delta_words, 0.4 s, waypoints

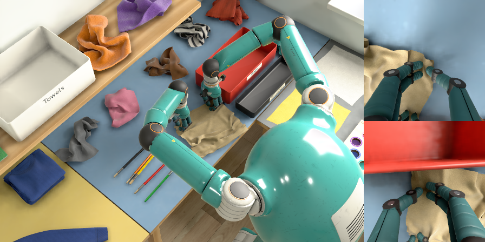R 61 1596 1190, 0 100 0, 75 0 -66, 6, tips 0 -12 146, 12 11 147, -12 11 147. L -68 1596 1091, -1 100 1, -76 -1 65, 5, tips 0 12 146, 12 -11 146, -12 -10 146. Base. Camera 1614, -3 82 57, 100 4 0

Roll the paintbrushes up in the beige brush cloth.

R right 1 down 1 tipaway 0 close 1t500500500i500500500m500500500 L down 2 near 1 tipaway 0 open 1t500500499i500500501m500500500
